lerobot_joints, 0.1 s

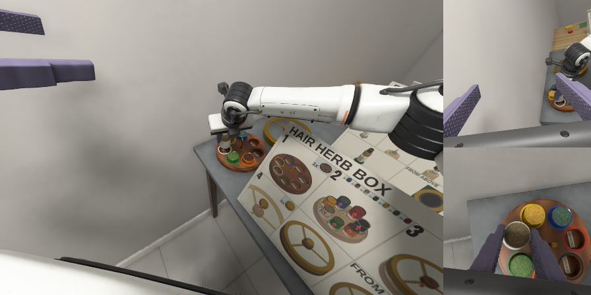R joints 94 3 -105 76 -105 60 56, 579 79 94, 41 18 -89, 40 -92 0, 42. L joints 25 60 49 144 -84 94 10, 361 294 449, 88 -38 -29, -45 -85 -25, 128. Torso joints 400. Base. Camera 148 14 518, 66 12 -74, 18 -98 0
{"right_j1.pos": 94.0, "right_j2.pos": 2.9, "right_j3.pos": -104.9, "right_j4.pos": 75.7, "right_j5.pos": -105.1, "right_j6.pos": 60.2, "right_j7.pos": 56.1, "right_grip.pos": 33, "left_j1.pos": 25.4, "left_j2.pos": 59.9, "left_j3.pos": 49.1, "left_j4.pos": 143.6, "left_j5.pos": -83.9, "left_j6.pos": 93.9, "left_j7.pos": 10.1, "left_grip.pos": 100, "t1.pos": 400.3, "forward.pos": 0.0, "left.pos": 0.0, "turn_left.pos": 0.0}

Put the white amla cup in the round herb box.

{"right_j1.pos": 92.7, "right_j2.pos": 2.7, "right_j3.pos": -105.8, "right_j4.pos": 75.2, "right_j5.pos": -106.5, "right_j6.pos": 59.0, "right_j7.pos": 56.5, "right_grip.pos": 25, "left_j1.pos": 25.3, "left_j2.pos": 59.7, "left_j3.pos": 49.2, "left_j4.pos": 143.7, "left_j5.pos": -83.9, "left_j6.pos": 93.9, "left_j7.pos": 10.0, "left_grip.pos": 100, "t1.pos": 400.4, "forward.pos": -0.3, "left.pos": 0.0, "turn_left.pos": 0.0}
